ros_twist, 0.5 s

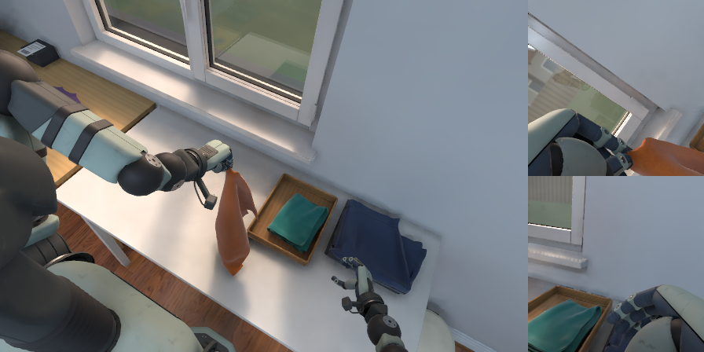R 477 -292 209, 17 70 -70, 98 -6 18, 40, tips 12 13 104, 18 65 105, 3 65 105, -11 66 102. L 453 65 452, 34 1 -94, -94 9 -34, 0, tips 15 -42 102, 19 -50 107, 4 -32 99, -10 -39 102. Base. Camera 88 -207 1028, 55 25 -80, 50 -87 7

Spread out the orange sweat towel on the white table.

right_twist: {linear: {x: 0.000, y: 0.000, z: 0.000}, angular: {x: 0.00, y: 0.00, z: 0.00}}
right_gripper: {position: 0.040}
right_thumb: {thumb_x: 0.000, thumb_y: 0.000, thumb_z: 0.000}
right_index: {index_x: 0.000, index_y: 0.000, index_z: 0.000}
right_middle: {middle_x: 0.000, middle_y: 0.000, middle_z: 0.000}
right_ring: {ring_x: 0.000, ring_y: 0.000, ring_z: 0.000}
left_twist: {linear: {x: 0.000, y: 0.000, z: 0.000}, angular: {x: 0.00, y: 0.00, z: 0.00}}
left_gripper: {position: 0.000}
left_thumb: {thumb_x: 0.000, thumb_y: 0.000, thumb_z: 0.000}
left_index: {index_x: 0.000, index_y: 0.000, index_z: 0.000}
left_middle: {middle_x: 0.000, middle_y: 0.000, middle_z: 0.000}
left_ring: {ring_x: 0.000, ring_y: 0.000, ring_z: 0.000}
cmd_vel: {linear: {x: 0.000, y: 0.000}, angular: {z: 0.000}}
